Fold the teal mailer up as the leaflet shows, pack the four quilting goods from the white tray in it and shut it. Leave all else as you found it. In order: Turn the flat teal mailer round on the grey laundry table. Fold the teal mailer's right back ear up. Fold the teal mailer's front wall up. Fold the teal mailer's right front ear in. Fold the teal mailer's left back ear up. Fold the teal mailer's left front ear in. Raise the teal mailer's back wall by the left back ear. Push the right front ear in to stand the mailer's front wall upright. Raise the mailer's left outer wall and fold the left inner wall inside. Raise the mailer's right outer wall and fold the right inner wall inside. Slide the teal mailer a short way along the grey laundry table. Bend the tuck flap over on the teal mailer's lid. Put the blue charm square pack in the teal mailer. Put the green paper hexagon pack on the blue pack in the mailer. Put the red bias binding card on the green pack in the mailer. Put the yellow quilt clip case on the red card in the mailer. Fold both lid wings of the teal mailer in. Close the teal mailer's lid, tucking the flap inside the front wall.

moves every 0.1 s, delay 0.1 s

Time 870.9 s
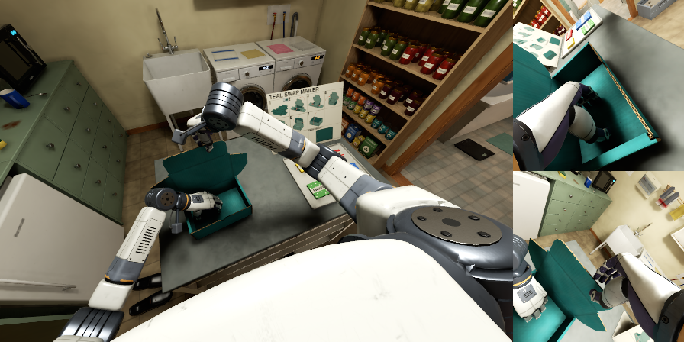C553 R459596350495599510427490568019t516531624i521565625m504566625r488566622l472568609e549597332 L451666323500600501410500456058t515490625i521417626m504416625r488417622l473414609e410626237 E477553

Rt499494501i500502500m500501500 Lm500500501
Ri500502500 Lt501496500
hold
Rt500502501i500497501m500496501r500495500l500495500 Li499497499
Rm500496500
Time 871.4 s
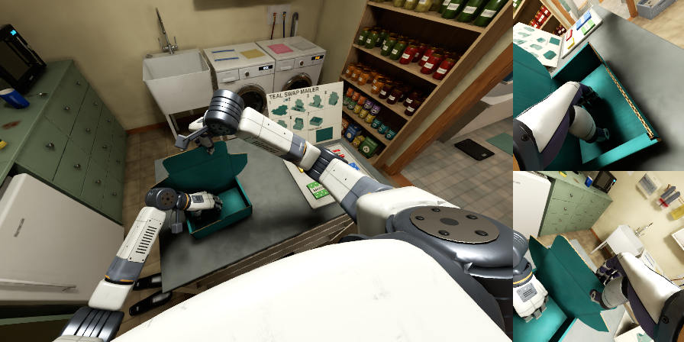C553 R459598350495599510427489568021t515529624i521565625m504565625r488566622l472568609e549598331 L452666323500600501410500456058t515490625i521417626m504417626r488417622l473414609e410626237 E477553

Ri500495500m500495500r500495500l501495500 Lt500495499
Rt500505500i500494500m500494500r500494500l501495500 Li501501500m499500500
Rt500505500i500494500r500495500l500495500 Li501502500
R499501502i500494500m500495500r500494500l500495500
Rt500505500i500493500m500494500r500494500l500495500 Li501503500
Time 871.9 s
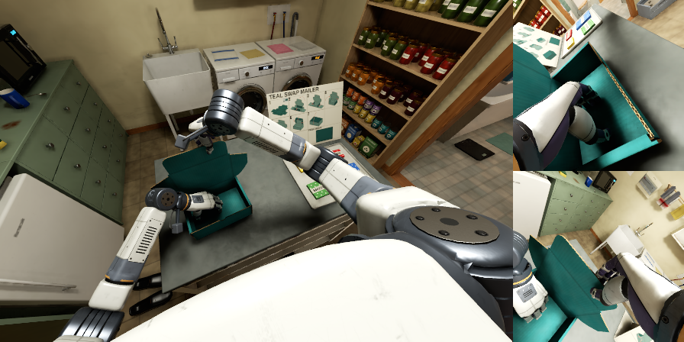C553 R459598350495599510427489568008t515535624i521558626m504558626r488558622l473560609e549598331 L452666323500600501410500456060t515491624i520415625m504417625r488417622l473414609e410626237 E477553

Rt500505500r500495500l500495500 Lt500494500
Rt500502500i500497499m500500499r500494500l500493500 Lt501493500
Rt501515494i499490495m500498498 Li500503500
Rt503529486i499483492m500495496 Li500503501
Rt505537479i498478489m500491496 Lt501492501i500504501
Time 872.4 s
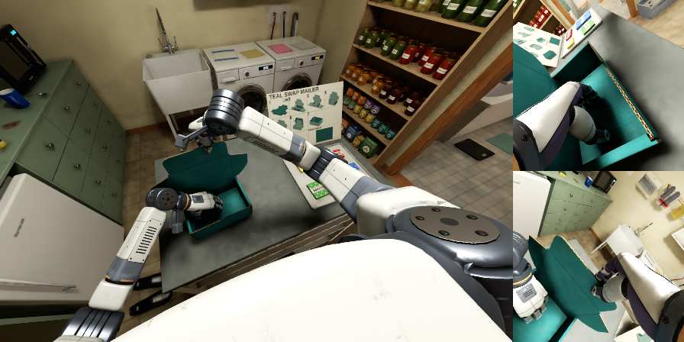C553 R459598350495599510427489568001t515538625i521555626m504553625r487549622l472552609e549598331 L452666323500600501410500456059t515491624i521416625m504417625r488417622l473414609e410626237 E477553

R499501502503500502500t504534481i498476488 Lm499499502
R498501501509500505500i496474487r500499500l500499500 Lm499499501
R498502500515500507500m501493496 Li500504500
R499502500517499508500
R498504501517499509500
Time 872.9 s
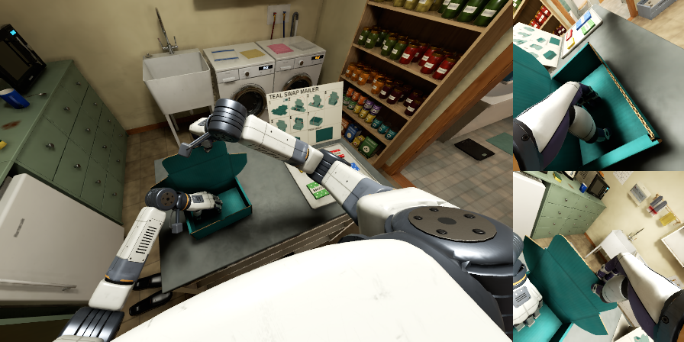C553 R459599351490597521429478567000t517542623i522555626m504551624r487548622l472550609e552600329 L451666323500600501410500456058t515490625i521416626m504418625r488417622l473414609e410626237 E477553

R498506503517499509500 Lt500492500
R495512507516499508500 Lm500498501
R492519514515500508500 Li500504500
R490529518515500508500
R490538518516500507500t502531483i497473487m501491496r501496498e516520477 Lt501492499
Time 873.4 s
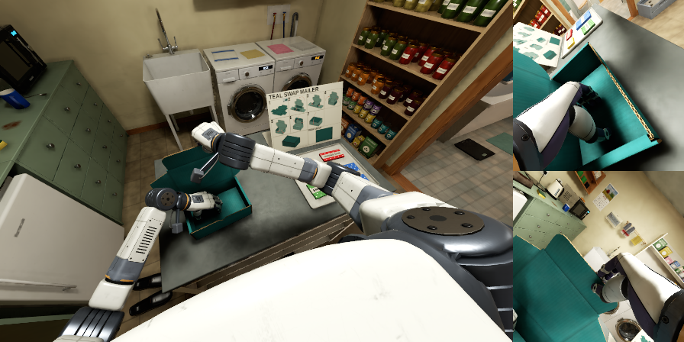C553 R457600354476585547434450556000t517543623i522556626m504551624r487548622l472550609e560607324 L451666324500600501410500456058t515490625i521417626m503417626r488417622l473414609e410626237 E477553

R491544514516499507500t504532481i497475488m501492496 Lt501492499i500504499
R493544512516499507500 Lm501498500
R495536507513499506500
R497523503t503533481r500499499
Li501500500
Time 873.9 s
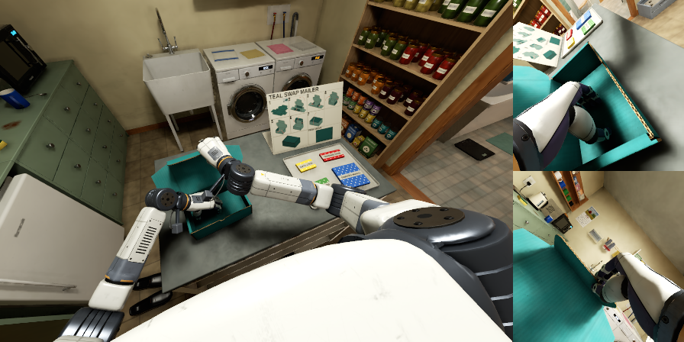C553 R454614361465565568442428539000t517542623i521557627m505552624r488546621l472550609e566617311 L451666323500600501410500456055t515488624i521420625m504416625r488417622l473414609e410626237 E477553

Li500499500
Li500499501m500499501
Lt500494500i500498501m500500501
hold
Rt502527486i499481492m500494497 Li500497500m500500501
Rt500510496i500493498m500498499 Lt500495500i500496500
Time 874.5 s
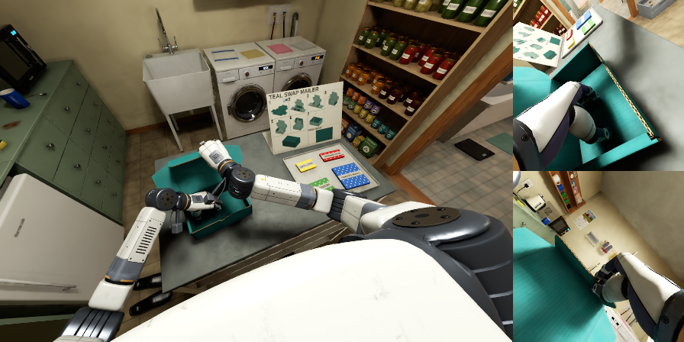C553 R454615361464563569443427537000t517542623i521556626m505552624r488546621l472550609e566618309 L451666323500600501410501456054t515488624i521420625m504417625r488417622l473414609e410626237 E477553

Rt500499500i499501500m500501500r500501500l500501500 Li500495500
Rt499498500i498503500m500504501r500504500l500504500
Rt499496500i500505500m500506501r500506500l499505500 Lt500496500i500496500
Rt498484500i500517499m500517501r499519501l500520500
Ri499516498m500517500r500518501l500517500 Lt500496501i500497501
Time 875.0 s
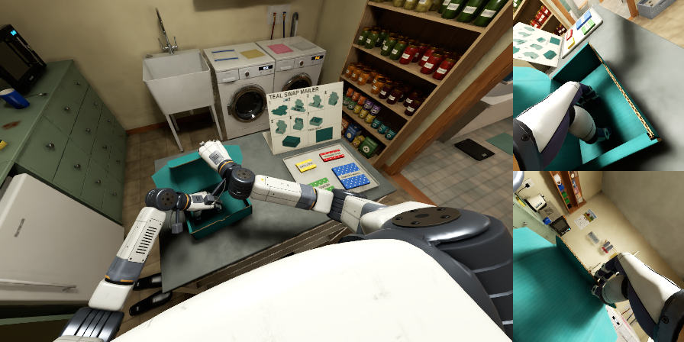C553 R454616360464563569443427538004t517539624i522561627m505555625r488549620l472553609e566618309 L451666323500600501410500456056t515488624i521417625m504417625r488417622l473414609e410626237 E477553

Rt498489501i499511497m499516500r500513500
Ri499502498m499508500r500508500l501506500 Lt500497501i500499501
Ri500496500m499500501
R500500502499500499500t500499500i500495501m500496501 Lt499498500i500500499
R502489498493500496500t500508499i500501501m500499500r500502500l500502500
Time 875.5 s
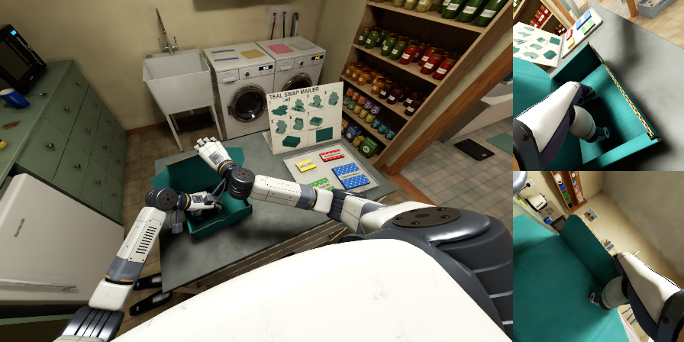C553 R454617360465564568442428538034t515525625i521574624m504574625r487568621l472571609e566618309 L451666323500600501410500456056t515488625i521416626m504417626r488417622l473414609e410626237 E477553

R505478494487500493500t501515497i499500500m500500499l500501500
R506471491483500491500t501512497i500498499m500499499 Lt499498500i500501500
R506471491481500490500t500494500i500496500m500498500l500499500e489474531 Lt499498500
R504473494481499490500t499488502
R504475498482498490500 Li500501500
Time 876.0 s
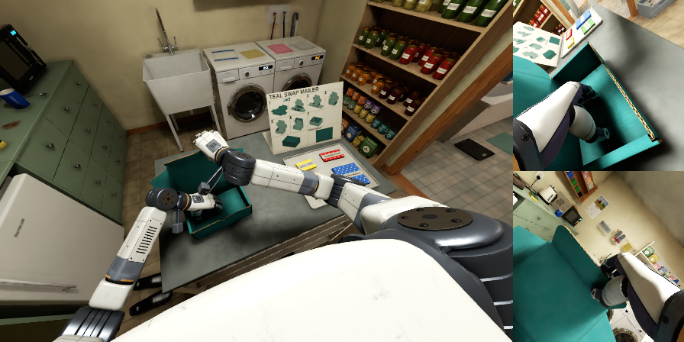C553 R456607356473580553436444552020t516535622i521570625m504571625r487570621l472572609e564610319 L452666323500600501410500456057t515488625i521416625m504417625r488417622l473414609e410626237 E477553

R504477500482498490500m500499500 Lt499499500
R506478501482497489500 L499507498i500502500
R508479502484494489500 L498489497499500499500
R511480503486490490500 L498466496499499499500m501499501
R518480504488487491500 L499447496t500501500
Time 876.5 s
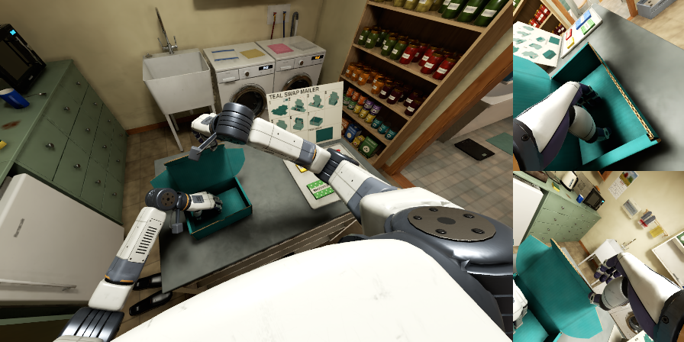C553 R460596354487596526425473561030t515524625i521569625m504569625r487570621l472572609e557597330 L452665322500600500410500456056t514488625i521417625m504417626r488417622l473414609e410625236 E477553

R525482505489486492500 L497444493501499500500i500499500m500501499
R534490509490490494500 L486453483504502502500e483493493
R541500512492496495500 L474467472507506503500t501501500
R548510514494503496500 L464479464509508504500
R552514514496506498500 L460486461510509504500
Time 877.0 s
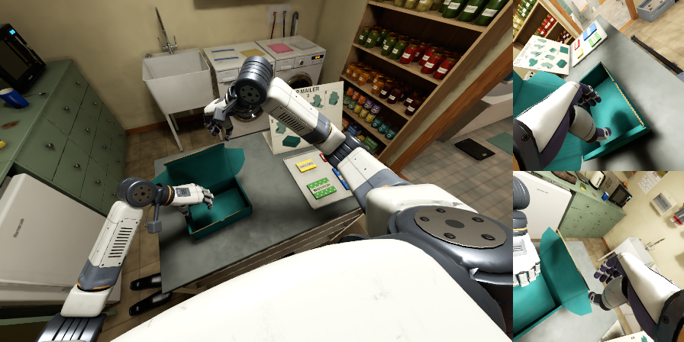C553 R474589357496600506413493549030t515524625i521569625m504569625r487570621l472572609e565589334 L446642316498600505409501458056t514489625i521417625m504417625r488417622l473414609e402622233 E477553

R554517514497508499500 L462490466510511504500
R555518513497509499500 L465491473511513503500
R554522509497510499500 L468492481511515502500e482484468
R551526502498511499500 L469493485511516502500e486485472
R549529494499513499500 L470494487511516502500e487485475
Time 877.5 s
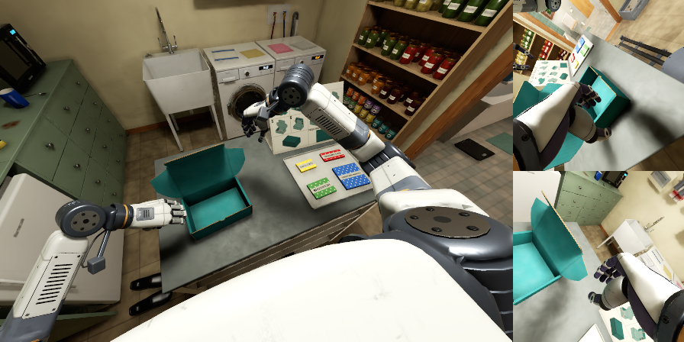C553 R501598363499600501421499561030t515524625i521569625m504569625r487570621l472572609e589589324 L428636301496597525403502477057t515489625i521417625m504417625r488417622l473414609e388614213 E477553

R548531489500513499500 L470493487512516502500e488484477
R547532487500513500500 L470493491512516501500e490487483
R547532488500514500500 L472493497512515501500
R547531489500513500500e544455463 L477494504511515500500
R546529491500512499500e539438470 L482495510510515498500
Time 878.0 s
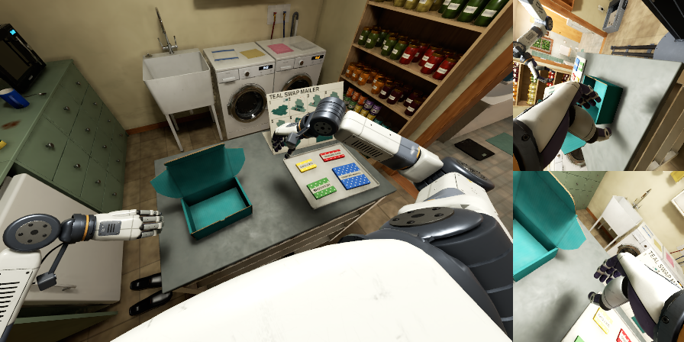C553 R525613358499600500437499577030t515524625i521569625m504569625r487570621l472572609e615582304 L413632297504589545400502505057t515489625i521417625m504417625r488417622l473414609e383607203 E477553

R543525495500510499500e527418484 L485496515509514497500
R541522500500508500500 L487497518509513497500
R543519505500507500500 L488496520509513497500
R548519509500506500500 L487496523510514496500
R554518512500506500500 L486495526511515496500
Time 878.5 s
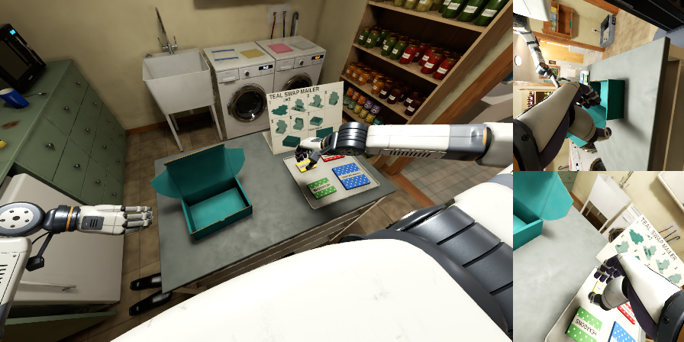C553 R547625356500600501450499587030t515524625i521569625m504569625r487570621l472572609e625544297 L406629305520580557404503529057t515489625i521417625m504417625r488417622l473414609e382607211 E477553

R556518513500506500500 L487494527512516496500
R556518512500505500500 L487494527512516496500
R554519512500505500500 L487495526511516496500
R554518513500506500500 L488495522509513497500
R554519513500506500500 L493497513506507499500
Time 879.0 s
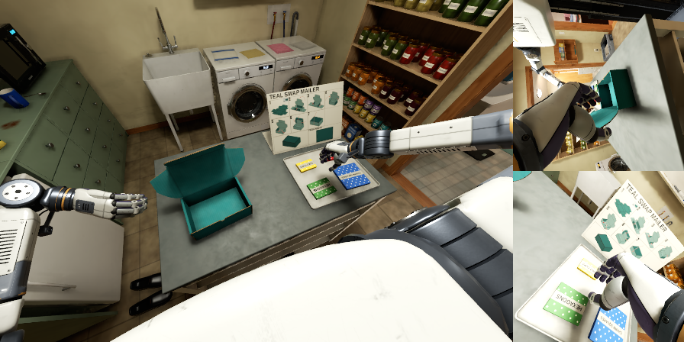C553 R574634362500600501459499591030t515524625i521569625m504569625r487570621l472572609e624530294 L400625318543565563416502555057t515489625i521417625m504417625r488417622l473414609e383607229 E477553

R554518513500506500500 L498499504502502500500
R554518511500505500500
R554518512500505499500
R550518512500505499500
R541515511500505499500
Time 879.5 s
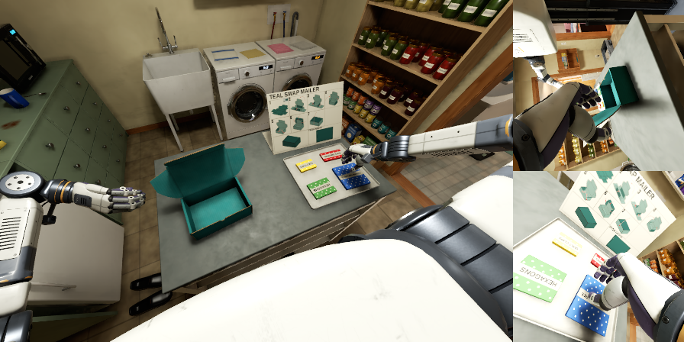C553 R601644368499600500468500595030t515524625i521569625m504569625r487570621l472572609e623532297 L399624321548562563420500560057t515489625i521417625m504417625r488417622l473414609e383606234 E477553

R526509507
R512503503
R504501501500501500500
hold
hold
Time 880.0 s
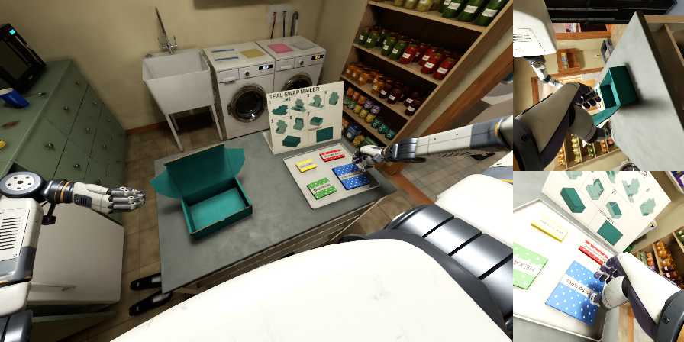C553 R614648371500600500472500596030t515524625i521569625m504569625r487570621l472572609e622534300 L399624321547562563420500560057t515489625i521417625m504417625r488417622l473414609e383606234 E477553

R500500500
hold
L500500500
hold
hold
R500499499 L500500499
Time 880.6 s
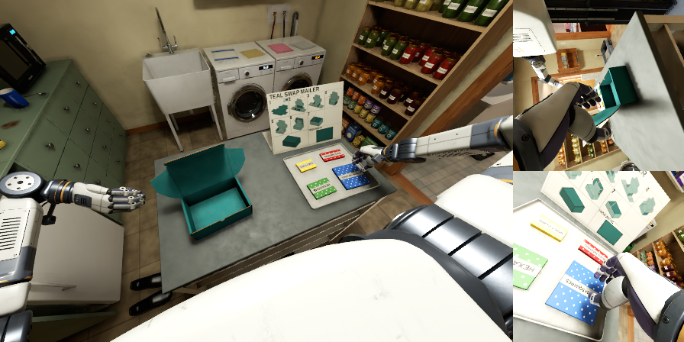C553 R614648371500600500473500596030t515524625i521569625m504569625r487570621l472572609e623534300 L399624321547562563420500560057t515489625i521417625m504417625r488417622l473414609e383606234 E477553

R500499498
hold
hold
hold
hold
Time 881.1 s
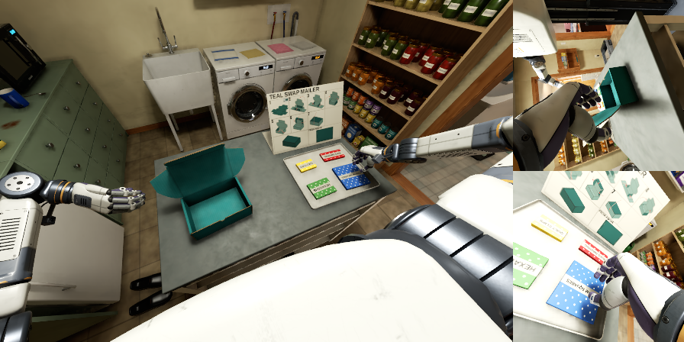C553 R614647371500600500472500596030t515524625i521569625m504569625r487570621l472572609e623534299 L399624321547562563420500560057t515489625i521417625m504417625r488417622l473414609e383606234 E477553

Rt500498500i500503500m500501500
Rt500484502i501519500m500511501r500504501l500501500
Rt500463497i500539494m500531498r500515501l499511499
Rt500449486i500547487m500548490r500537496l498525496
Rt500457483i499540484m500544486r500551485l494543483
Rt499472483i500523488m500533484r500541485l498537481
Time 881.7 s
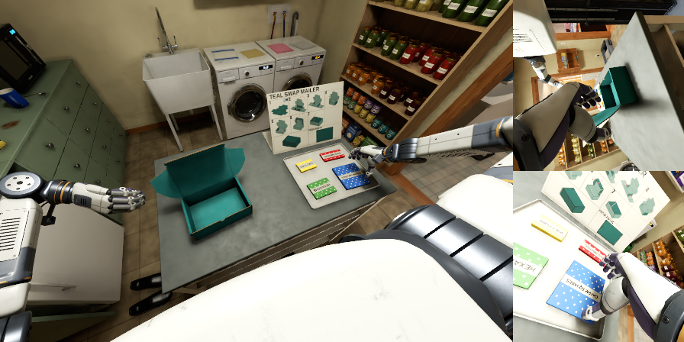C553 R614647371500600500473500596096t515482620i521612618m504607621r487595621l471589608e623534299 L399624321547562563420500560057t515489625i521417625m504417625r488417622l473414609e383606234 E477553

Rt500488490i500512492r501523488l499528479
Rr500511493l502513487
hold
R499500501
R497501502501500500500l500501499
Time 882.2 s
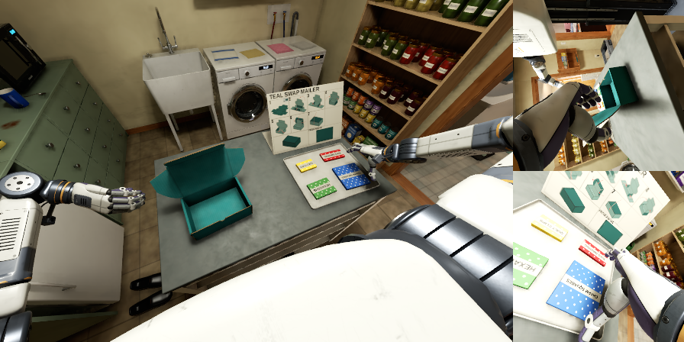C553 R614647371500600500473500596096t515464606i521629607m504630608r487630605l469624584e623534299 L399624321547562563420500560057t515489625i521417625m504417625r488417622l473414609e383606234 E477553

R493504506502499500500
R488506510503499499500
R484507514504498499500
R481509515504499499500
R479509517505499498500
